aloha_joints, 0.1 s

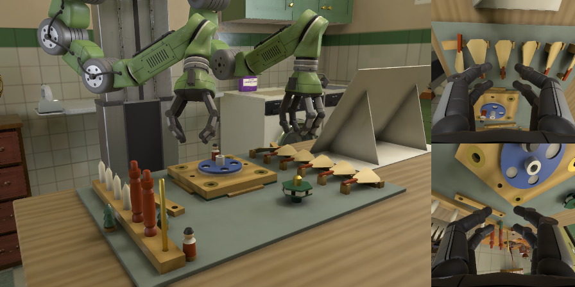R joints -35 -32 72 76 103 134 107, 450 -79 131, 36 -30 -88, 66 75 2, 36, tips 18 -26 147, 18 26 147, -18 26 146, -18 -26 146. L joints 7 -18 73 59 67 -151 -122, 478 227 111, 0 -7 -100, 100 0 0, 38, tips 18 27 147, 18 -27 147, -18 -27 147, -18 27 147. Torso joints 766. Base. Camera 1112 -437 309, -82 52 -25, 54 84 -1
[0.116, -0.318, 1.267, 1.033, 1.169, -2.635, -2.131, 0.30, 0.018, 0.027, 0.147, 0.018, -0.027, 0.147, -0.018, -0.027, 0.147, -0.018, 0.027, 0.147, -0.606, -0.553, 1.252, 1.323, 1.793, 2.333, 1.861, 0.29, 0.018, -0.026, 0.147, 0.018, 0.026, 0.147, -0.018, 0.026, 0.146, -0.018, -0.026, 0.146, 0.766, 0.000, 0.000, 0.000]

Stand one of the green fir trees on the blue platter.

[0.116, -0.319, 1.268, 1.034, 1.169, -2.636, -2.131, 0.30, 0.018, 0.027, 0.147, 0.018, -0.027, 0.147, -0.018, -0.027, 0.147, -0.018, 0.027, 0.147, -0.405, -0.501, 1.318, 1.243, 1.810, 2.444, 1.747, 0.29, 0.018, -0.027, 0.147, 0.018, 0.026, 0.147, -0.018, 0.026, 0.146, -0.018, -0.026, 0.146, 0.766, 0.000, 0.000, 0.000]
